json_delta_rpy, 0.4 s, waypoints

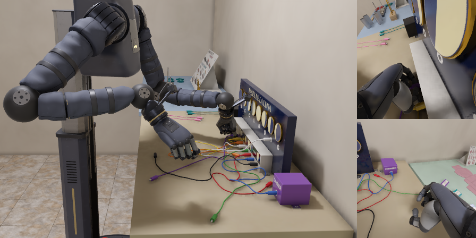R 335 -330 138, 22 26 -94, 77 -64 0, 10, tips 17 29 107, 18 65 107, 7 43 74, -10 40 66, -21 39 59. L 526 217 9, 37 -6 -93, 25 -96 16, 0, tips 15 -36 105, 19 -56 107, 7 -45 63, -10 -43 56, -22 -42 51. Base. Camera 375 -1306 558, -6 95 -30, 100 8 2

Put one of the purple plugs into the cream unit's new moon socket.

{"right": {"position": {"x": -0.4, "y": -0.4, "z": 0.1}, "grip": 0.11, "thumb": {"thumb_x": -0.6, "thumb_y": 0.1, "thumb_z": 0.0}, "index": {"index_x": 0.0, "index_y": -0.3, "index_z": -0.1}, "middle": {"middle_x": 0.0, "middle_y": -0.3, "middle_z": -0.3}, "ring": {"ring_x": 0.0, "ring_y": 0.0, "ring_z": 0.2}, "little": {"little_x": -0.5, "little_y": 0.0, "little_z": -0.7}}, "left": {"position": {"x": 4.1, "y": -1.7, "z": 2.0}, "rotation": {"roll": -0.2, "pitch": 0.2, "yaw": -0.7}, "thumb": {"thumb_x": 0.7, "thumb_y": 2.0, "thumb_z": 0.0}, "index": {"index_x": 0.1, "index_y": -1.2, "index_z": 0.3}, "middle": {"middle_x": 0.0, "middle_y": 0.7, "middle_z": -0.1}, "ring": {"ring_x": -0.2, "ring_y": -0.2, "ring_z": -0.3}, "little": {"little_x": 1.1, "little_y": 1.8, "little_z": 1.6}}, "base": {"forward": -0.4, "left": 0.0, "turn_left": 0.1}}
